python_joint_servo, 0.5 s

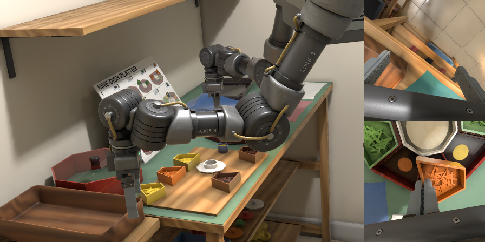R joints 7 9 59 87 -9 -99 -42, 302 -608 71, 1 0 -100, 15 99 0, 2. L joints 25 -10 16 84 -44 -112 32, 545 218 156, 0 0 -100, 0 100 0, 110. Torso joints 941. Base. Camera 412 1339 695, 1 -95 -31, -99 2 -10
right.servo_j([0.128, 0.161, 1.028, 1.524, -0.149, -1.726, -0.741])
right.gripper.move(0.002)
left.servo_j([0.445, -0.170, 0.273, 1.459, -0.769, -1.959, 0.550])
left.gripper.move(0.110)
torso.move(0.941)
base.move(0.000, 0.000, 0.000)

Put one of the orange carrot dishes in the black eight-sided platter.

right.servo_j([0.156, 0.209, 1.110, 1.451, -0.311, -1.711, -1.018])
right.gripper.move(0.000)
